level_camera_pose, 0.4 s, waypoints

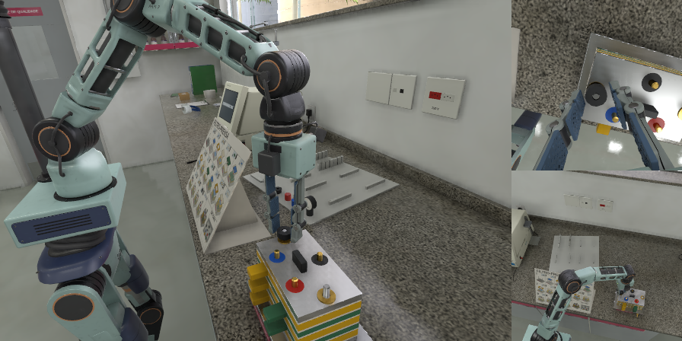R 36 322 453, -1 100 0, 76 1 -65, 39. Base. Camera 498, -3 41 91, 100 7 0
R509581363499600500576501435039 B500500500

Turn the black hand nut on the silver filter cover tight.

R509580363500600501600500501020
